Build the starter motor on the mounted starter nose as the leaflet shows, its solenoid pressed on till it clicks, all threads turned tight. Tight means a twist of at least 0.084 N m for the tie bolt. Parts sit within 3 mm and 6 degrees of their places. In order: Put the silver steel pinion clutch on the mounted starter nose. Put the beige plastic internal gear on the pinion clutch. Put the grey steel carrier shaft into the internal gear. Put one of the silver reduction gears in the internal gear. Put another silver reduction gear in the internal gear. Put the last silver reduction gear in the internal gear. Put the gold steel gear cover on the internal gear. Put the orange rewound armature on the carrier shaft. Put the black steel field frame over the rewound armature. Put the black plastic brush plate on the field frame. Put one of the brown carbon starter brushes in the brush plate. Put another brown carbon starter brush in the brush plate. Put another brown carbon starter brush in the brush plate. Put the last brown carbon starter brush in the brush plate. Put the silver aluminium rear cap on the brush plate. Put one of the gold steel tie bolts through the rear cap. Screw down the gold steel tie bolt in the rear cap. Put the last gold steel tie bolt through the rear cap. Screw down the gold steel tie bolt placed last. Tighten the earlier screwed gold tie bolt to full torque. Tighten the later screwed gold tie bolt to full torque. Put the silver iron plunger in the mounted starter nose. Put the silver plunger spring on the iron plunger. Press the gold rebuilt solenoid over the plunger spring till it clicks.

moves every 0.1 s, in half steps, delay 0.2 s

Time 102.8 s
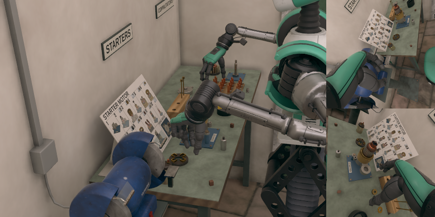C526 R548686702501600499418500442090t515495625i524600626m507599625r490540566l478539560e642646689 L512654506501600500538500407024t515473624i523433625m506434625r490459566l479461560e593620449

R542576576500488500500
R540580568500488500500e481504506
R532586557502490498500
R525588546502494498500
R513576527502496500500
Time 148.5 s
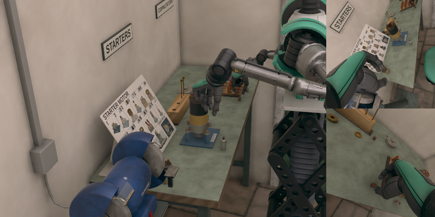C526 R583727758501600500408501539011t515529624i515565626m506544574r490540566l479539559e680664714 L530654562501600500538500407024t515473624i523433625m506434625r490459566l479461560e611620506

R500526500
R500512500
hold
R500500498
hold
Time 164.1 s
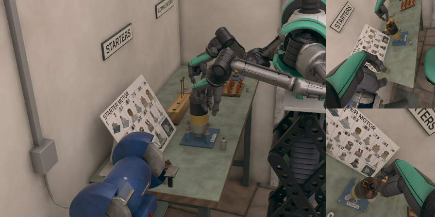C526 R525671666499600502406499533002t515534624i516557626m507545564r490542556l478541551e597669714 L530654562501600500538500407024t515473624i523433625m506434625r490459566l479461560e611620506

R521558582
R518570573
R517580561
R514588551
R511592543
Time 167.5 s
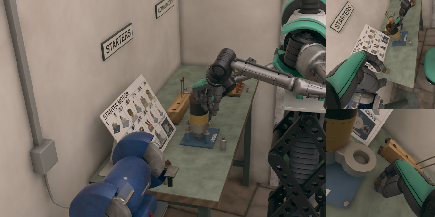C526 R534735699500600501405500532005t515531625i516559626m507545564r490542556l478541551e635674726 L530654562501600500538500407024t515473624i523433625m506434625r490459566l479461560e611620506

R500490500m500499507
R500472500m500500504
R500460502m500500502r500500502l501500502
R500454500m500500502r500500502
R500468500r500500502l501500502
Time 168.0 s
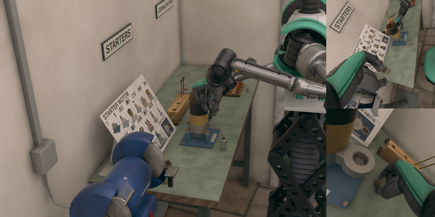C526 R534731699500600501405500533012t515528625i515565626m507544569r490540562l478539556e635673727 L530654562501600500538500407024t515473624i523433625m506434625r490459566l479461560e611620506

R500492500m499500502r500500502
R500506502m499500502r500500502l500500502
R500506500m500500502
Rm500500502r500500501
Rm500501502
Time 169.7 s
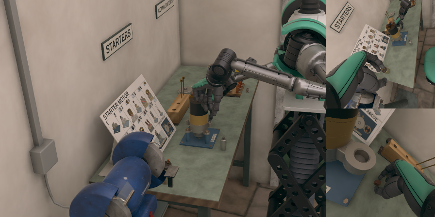C526 R535734699501600501405501530012t515528625i515565626m506544574r490540566l478539560e635673728 L530654562501600500538500407024t515473624i523433625m506434625r490459566l479461560e611620506

Rt500506500i501493500
Rt500506500i501493500
Rt500504499i500494498
R500496500t501508497i501491496m500500497r500500498l501500498
R500474500t501509496i502490495r500500497
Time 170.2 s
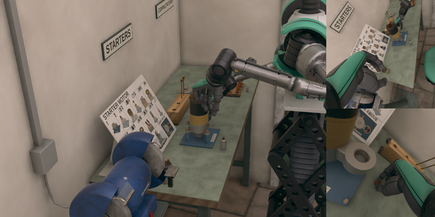C526 R535734699501600501405501530002t515534626i516558627m506544574r490540566l478539560e634673728 L530654562501600500538500407024t515473624i523433625m506434625r490459566l479461560e611620506

R498446498t501513496i502488496m500500497l501501497
R497416494m500500497r500500497
R497398488t501512497m500500497r500500497l501500497
R494388481
R493388475500502500500m500500497r500500497l500500498e462492506
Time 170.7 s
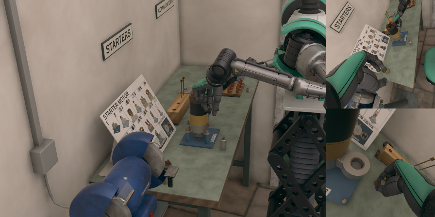C526 R534721698501600501405501530000t515535625i516557626m506544570r490540562l479540556e633671730 L530654563501600500538500407024t515473624i523433625m506434625r490459566l479461560e611620506

R490392465m500500497l500500498
R487396455
R484400445m500500497r500501498l500501498
R483404439
R482410429
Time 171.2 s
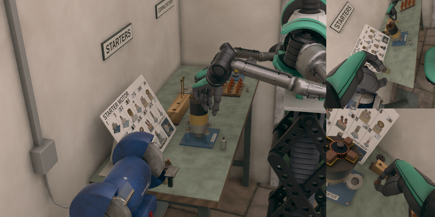C526 R532692689500600501405500531001t515535625i516557626m506544566r490540559l479540553e619671728 L530654563501600500538500407024t515473624i523433625m506434625r490459566l479461560e611620506

R480418422m500501498r500501499l500501499
R476432412
R474450408
R477484418r499501499l500501499e442486446
R483514435e467488471
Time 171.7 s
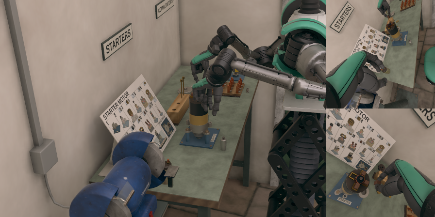C526 R526671669501600501405500531001t515535625i516557626m506545563r490541557l478541552e595669712 L530654563501600500538500407024t515473624i523433625m506434625r490459566l479461560e611620506

R492536463e490492499
R497542486e507500511
R500530500e511504509
Re506502503
hold
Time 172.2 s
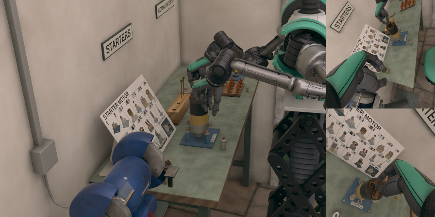C526 R523677657501600501405500531001t515535625i516557626m506545563r490542556l478542551e592668710 L530654562501600500538500407024t515473624i523433625m506434625r490459566l479461560e611620506

hold
R500514500500502500500
R500528500500504500500
R500530500
R500522500
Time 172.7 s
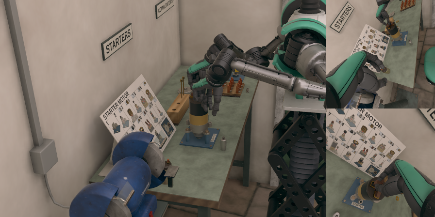C526 R523680657501600501405500532001t515535625i516557626m506545563r490542556l478542551e593669710 L530654562501600500538500407024t515473624i523433625m506434625r490459566l479461560e611620506

hold
R500504500
hold
hold
R500478502
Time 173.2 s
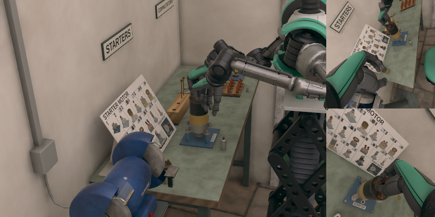C526 R523683657501600501406500533001t515535625i516557626m506545563r490542556l478542551e595669710 L530654562501600500538500407024t515473624i523433625m506434625r490459566l479461560e611620506

R500454504
R503442514
R509444531
R517464561
R521490584e541496562
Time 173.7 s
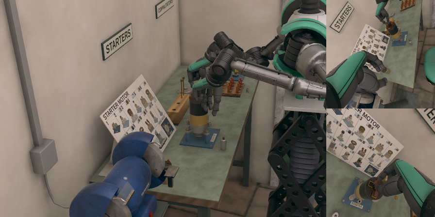C526 R524673660501600501406500533001t515535625i516557626m506545563r490542556l478542551e592667711 L530654562501600500538500407024t515473624i523433625m506434625r490459566l479461560e611620506

R524520594
R524540592
R521558580
R518570571
R517580561
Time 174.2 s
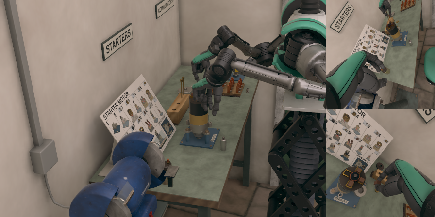C526 R530679683501600501406500533001t515535625i516557626m506545563r490542556l478542551e609668727 L530654563501600500538500407024t515473624i523433625m506434625r490459566l479461560e611620506

R514586553
R511594543t503511497r500501499
R510598535e552496515
R509600525
R506598519
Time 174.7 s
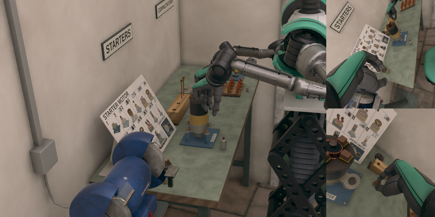C526 R533703696501600501405501533001t516535625i516557626m506545563r490543556l478542551e627667734 L530654563501600500538500407024t515473624i523433625m506434625r490459566l479461560e611620506

R503596512
R503590506
R502572502
R500550502
R500526500
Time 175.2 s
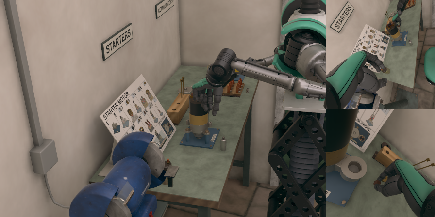C526 R534727699501600501405501533002t516535625i516557626m506545563r490543555l478542551e633670731 L530654562501600500538500407024t515473624i523433625m506434625r490459566l479461560e611620506

Rt500512497
hold
hold
hold
R500510500
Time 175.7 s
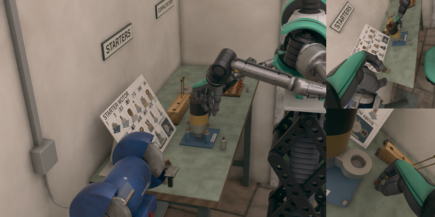C526 R534730699501600501405501533001t515535625i516557626m506545563r490543555l478542551e633671730 L530654562501600500538500407024t515473624i523433625m506434625r490459566l479461560e611620506

R500520500
R500522500498500500500
R500516500
R500512500
R500510500
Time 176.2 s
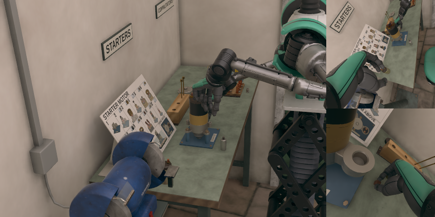C526 R534734699501600500405501533001t515535625i516557626m506545563r490543555l478542551e633672729 L530654562501600500538500407024t515473624i523433625m506434625r490459566l479461560e611620506

R500508500
hold
hold
R500502500t501509497i501492497
R500500500t500503499i500497499
R500500500t500499500i500501500
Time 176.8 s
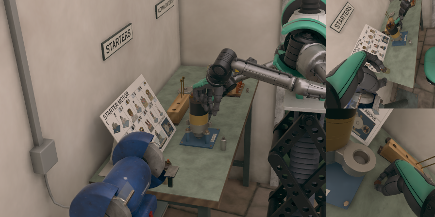C526 R534735699500600500405500533001t515535625i516557626m506545563r490543555l478542551e633672729 L530654562500600500538500407024t515473624i523433625m506434625r490459566l479461560e611620506

Rt500499500i500501500
Rt500498500i500502500
Rt500498500i500502500
Rt500495500i499506500m500500502r500499501l500499501
Rt500495499i499508499m500501504r500499502l501497503
R500488500i499506499m500499505r500499505l501497504
R500470500t500499499m500498507r500499504l500499504
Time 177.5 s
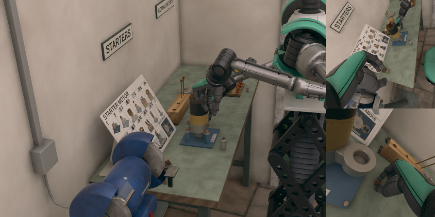C526 R534735699501600500405501533009t515530625i515562626m506545564r490542556l478542551e633672729 L530654562501600500538500407024t515473624i523433625m506434625r490459566l479461560e611620506

R500458500r500499506l500500503e496488515
R500454500i500499500m500499505r500499505e494486517
R500470502i500499500m500500502r500499505l501500502
R500494500m500500502r500500502
R500506500r500500502l501500502
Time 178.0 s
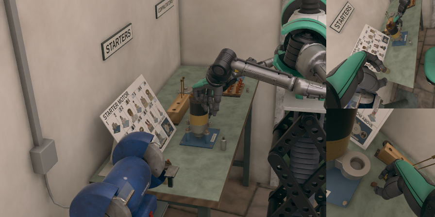C526 R534726699500600500405500533012t515528624i515566625m507543572r490540564l478540556e632670732 L530654562501600500538500407024t515473624i523433625m506434625r490459566l479461560e611620506

R500506500r500500501
Rl500500502
hold
hold
R502510500
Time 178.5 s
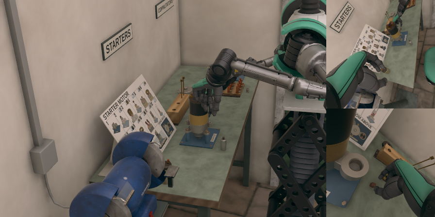C526 R534727699501600500405501533012t515528624i515566625m507543574r490540566l478539559e632670732 L530654562501600500538500407024t515473624i523433625m506434625r490459566l479461560e611620506

R502530500500498500500
R502538498
R502532500500498500500
R500518500
hold
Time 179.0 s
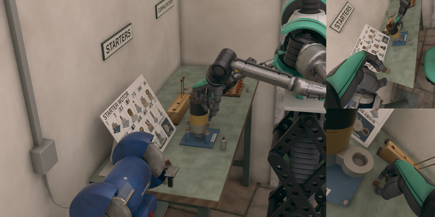C526 R535733699501600500405501531012t515528624i515566625m507543574r490540566l478540559e633671730 L530654562501600500538500407024t515473624i523433625m506434625r490459566l479461560e611620506

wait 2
R500500502t500504500i500496500
hold
Rt500504500i500495500
Rt500504500i501495500
Rt500504500i501495500
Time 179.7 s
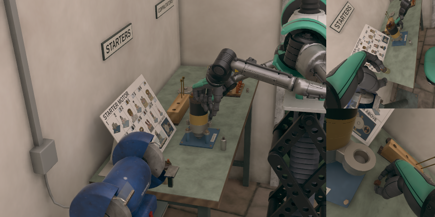C526 R535734699501600500405501531007t515531624i515562625m507543574r490540566l478540559e633672730 L530654562501600500538500407024t515473624i523433625m506434625r490459566l479461560e611620506

Rt500504500i501495500m500500501
Rt500502500i500498500
Rt500503499i500496499m499500500r500500499
Rt501508498i501492497m500500497r500500497l501500498
Rt501508497
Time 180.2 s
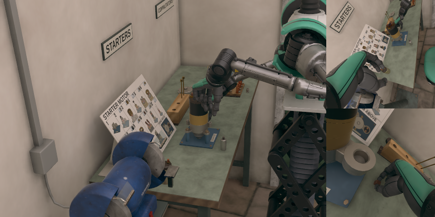C526 R535734699501600500405501531002t515534625i516558626m507543574r490540566l478540559e633672730 L530654562501600500538500407024t515473624i523433625m506434625r490459566l479461560e611620506

Rt501509497i502491497m500500497r500500497l501500497
Rm500500497r500500497
Rm500500497r500500497l501500498
R500494500i501491497m500500497r500500497l500500498
R500472500
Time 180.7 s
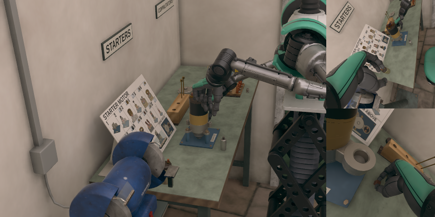C526 R535734699501600500405501531000t515535624i517557625m506543570r490540562l479540556e633672730 L530654562501600500538500407024t515473624i523433625m506434625r490459566l479461560e611620506

R498446500m500500497r500501497l500500498
R497418494
R497398488m500500497r500501497l500501498
R496390480e473486513
R493390473m500501497r500501498l500501498e462490506
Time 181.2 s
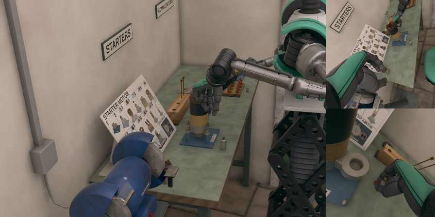C526 R534721698500600500405500531000t515535624i516557625m506544566r490541558l479540553e632669733 L530654563501600500538500407024t515473624i523433625m506434625r490459566l479461560e611620506

R490392463e451498493
R487394455500502500500e438502483
R486398447m500501499r499502499l500501499
R483404439
R480412430
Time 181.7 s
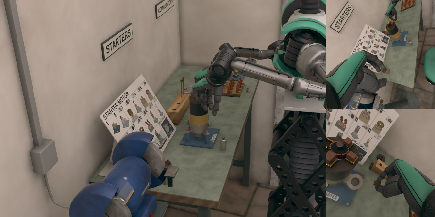C526 R532693689500600500405500532001t515535624i516557625m506545563r490542556l478541551e618668731 L530654563501600500538500407024t515473624i523433625m506434625r490459566l479461560e611620506

R480420422
R477432414
R476450408
R479482418500502500500
R483514435
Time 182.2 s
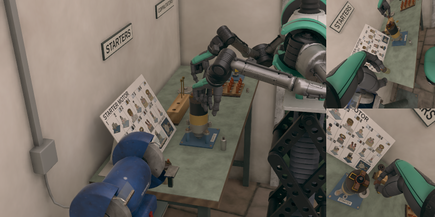C526 R526671669500600500405500532002t515535624i516557625m506545562r490543555l478542550e595667715 L530654563501600500538500407024t515473624i523433625m506434625r490459566l479461560e611620506

R490536463
R497542486
R500530500
R502512502
hold
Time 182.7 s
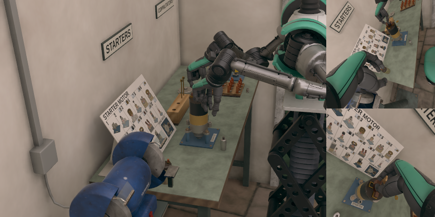C526 R523677657500600501406500533002t515535624i516557625m506545562r490543555l478542550e593669709 L530654562501600500538500407024t515473624i523433625m506434625r490459566l479461560e611620506

hold
R500514500502502502500
R500528500502504504500e511504507
R500530502500504504500e511506509
R502522502
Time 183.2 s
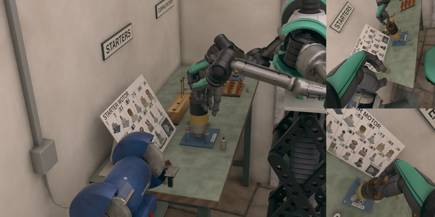C526 R523680657499600501406499534002t515535624i516557625m506545562r490543555l478542550e594669709 L530654562501600500538500407024t515473624i523433625m506434625r490459566l479461560e611620506

R502512500
hold
hold
hold
Rt501504499i501495499
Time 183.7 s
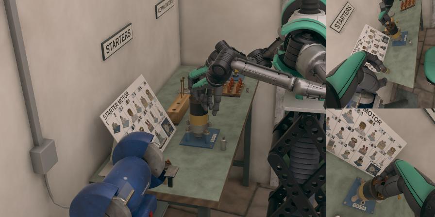C526 R523683657498600501406498535003t515534624i516558626m506545562r490543555l478542550e595670710 L530654562501600500538500407024t515473624i523433625m506434625r490459566l479461560e611621506

Rt500501500i500499500
Rt500499500i500501500
Rt500498500i500502500
Rt500498500i500502500
Rt500498500i499502500
Ri499503500m500500501r500499501l500500501
Rm500499505r500498504l501498504
Rm500497506r501497505l501497504
Rm500499505r500499506l501499503
Rm500498504l500500502
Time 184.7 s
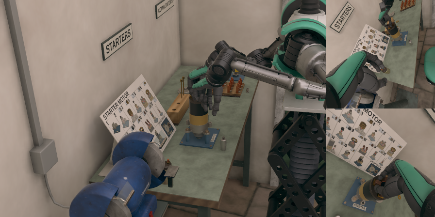C526 R523684657498600501406498535007t515532624i515563626m507544567r490541559l478540554e595670710 L530654562501600500538500407024t515473624i523433625m506434625r490459566l479461560e611621506

Rm500499504r500500502l500500502
Rr500500502
Rm500500502r500500502l500500502
Rm500501502r500500502
R500492500r500500502l501500502
R500476500
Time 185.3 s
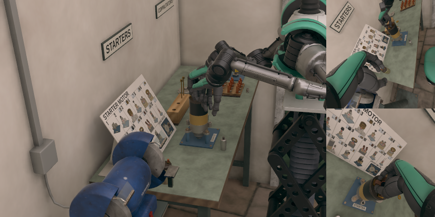C526 R523684657498600501406498535006t515531624i515563626m507542572r490541564l478540557e595670710 L530654562501600500538500407024t515473624i523433625m506434625r490459566l479461560e611621506

R500472500m499501501r500500501
R500484500l500500501
hold
Rm500500501
hold
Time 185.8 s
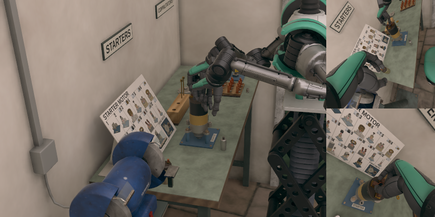C526 R523679657498600501406498535007t515531624i515563626m506543574r490541566l478539559e594669709 L530654562501600500538500407024t515473624i523433625m506434625r490459566l479461560e611621506

Rt500498500i500502500
Rt500489502i500513502m500501511
Rt500474503i501527502m499510532
Rt500464500i504534500m498538547
Rt500467496i507530496m498558538
Ri507518496m501547518
Rm502531503
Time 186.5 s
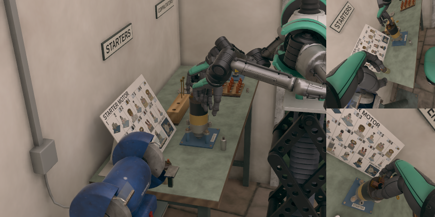C526 R523679657498600501406498535061t515502627i518593627m505563616r490541566l478539559e594669709 L530654562501600500538500407024t515473624i523433625m506434625r490459566l479461560e611621506

Rt500497499
hold
hold
R500496502t500502501i500498501
R499478508t500506502i500494501m500495500
